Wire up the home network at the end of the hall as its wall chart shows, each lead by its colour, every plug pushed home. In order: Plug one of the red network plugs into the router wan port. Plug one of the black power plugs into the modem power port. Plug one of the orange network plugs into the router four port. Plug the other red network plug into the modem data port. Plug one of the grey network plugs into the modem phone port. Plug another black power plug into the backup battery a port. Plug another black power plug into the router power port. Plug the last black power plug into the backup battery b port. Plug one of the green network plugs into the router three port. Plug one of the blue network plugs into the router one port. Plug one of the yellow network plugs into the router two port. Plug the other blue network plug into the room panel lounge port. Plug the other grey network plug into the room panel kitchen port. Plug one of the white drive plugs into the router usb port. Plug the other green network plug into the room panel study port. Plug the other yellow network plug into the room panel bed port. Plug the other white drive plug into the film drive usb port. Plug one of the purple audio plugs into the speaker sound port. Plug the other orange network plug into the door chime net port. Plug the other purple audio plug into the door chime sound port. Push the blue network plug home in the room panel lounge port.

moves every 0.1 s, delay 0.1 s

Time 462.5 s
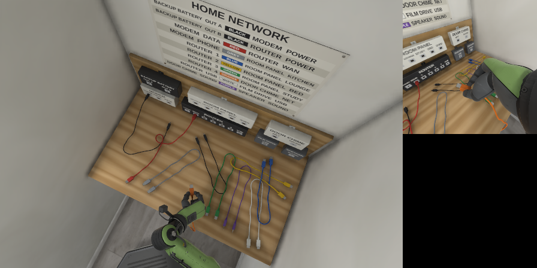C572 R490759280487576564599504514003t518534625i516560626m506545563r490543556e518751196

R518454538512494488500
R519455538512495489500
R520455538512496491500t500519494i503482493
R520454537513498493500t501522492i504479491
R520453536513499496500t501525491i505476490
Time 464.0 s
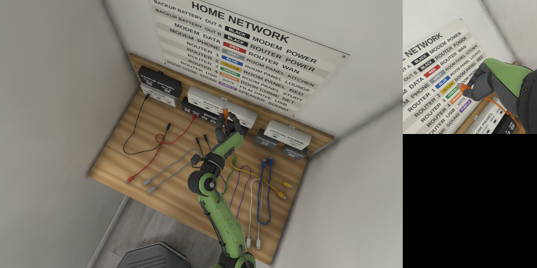C572 R518696332487523596597483517002t518535625i516559625m506545563r490543556e525726222

Rt498513496i502485494
hold
R500500500t500514496
Rt502515495i503486495
hold
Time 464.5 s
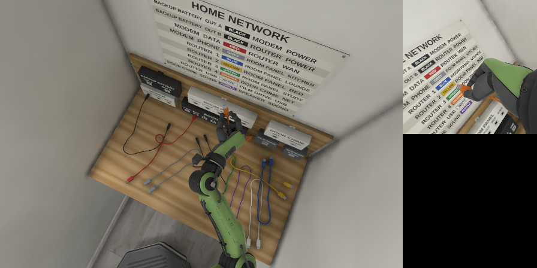C572 R519695332488523597597483516004t516533625i516559625m506545562r490543556e526725222

hold
hold
hold
hold
hold
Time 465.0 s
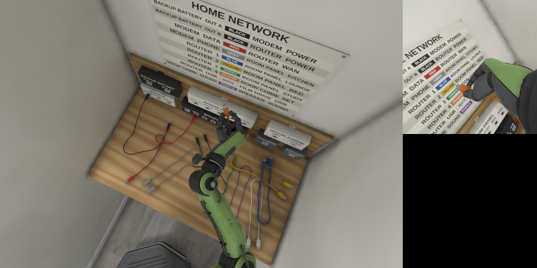C572 R519695332488523597597483516004t516533625i517559625m506545562r490543556e526725222

hold
hold
hold
hold
hold
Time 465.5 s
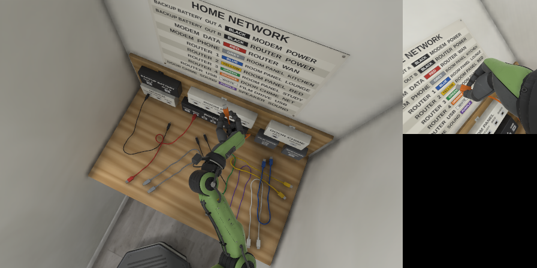C572 R519695332488523597597483516004t516533625i517559625m506545562r490543556e526725222

hold
hold
hold
Rt503515495i501486495m500500501
hold
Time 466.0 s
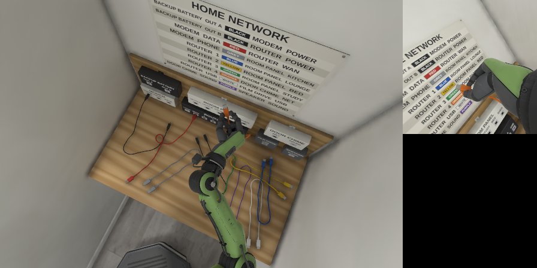C572 R519695332488523597597483516004t516533625i517559625m506545562r490543556e526725222

hold
hold
hold
hold
hold
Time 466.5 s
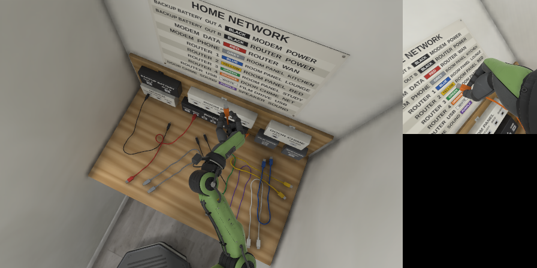C572 R519695332488523597597483516003t518534625i516559625m506545563r490543556e526725222

hold
hold
hold
hold
R498501495498501498500t500515495
R497503491496502495500
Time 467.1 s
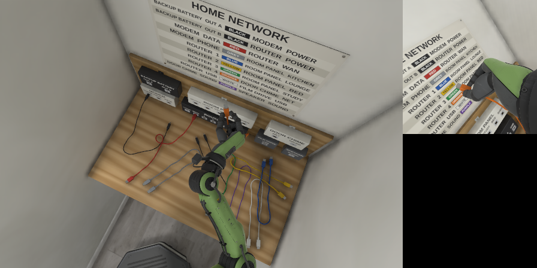C572 R519695332488523597597483516003t518534625i516559625m506545563r490543556e526725222

R495505486493502492500
R494507481491503490500
R492511474487504486500
R490514468483505483500t500516495i502484494
R488516464481505482500t500519494i503482493
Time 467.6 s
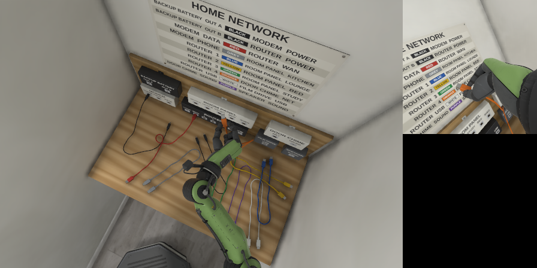C572 R516700321500541591593467515003t517534625i516559625m506545563r490543556e530721217

R487517461480504481500t501522492i504479491
R487517462481503482500t502525490i505476489
R489516464482502485500t502527489i505474488
R491514471485501488500t503530487i506471486
R493511478488501491500
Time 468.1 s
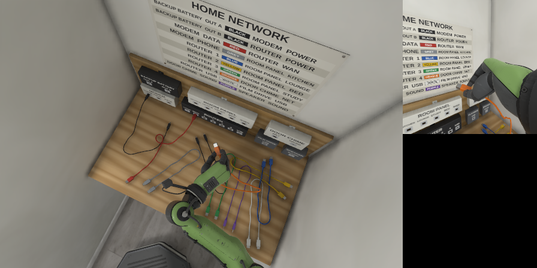C572 R511709301521565573581446524003t517534625i516559625m506545563r490543556e533718213

R496506488
Rt502527489i505474488
R500501500499500500500t500518493i503482493m500500499
Rt500514495i502486495
hold
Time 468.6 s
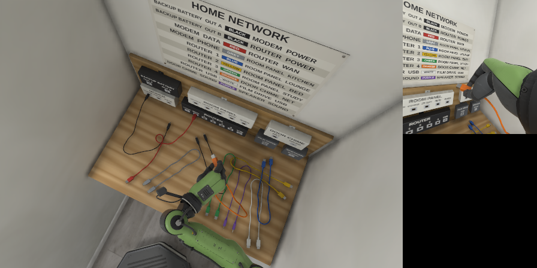C572 R510712296526569568577443528003t517534625i516559625m506545562r490543556e533719213

hold
Rm500500501
hold
hold
hold
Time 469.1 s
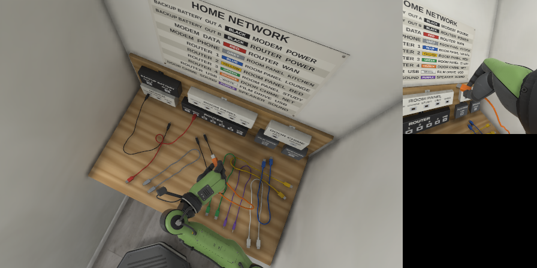C572 R510712296526569568577444528003t517534625i516559625m507545563r490543556e533719213

hold
hold
hold
hold
hold
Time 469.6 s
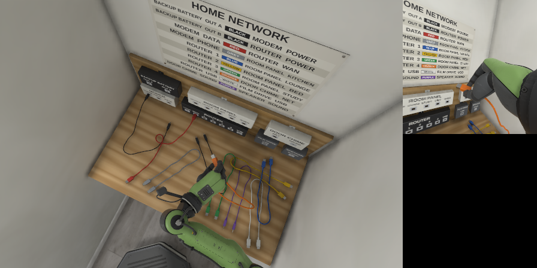C572 R510712296526569568577444528003t517534625i516559625m507545563r490543556e533719213

hold
hold
hold
hold
hold
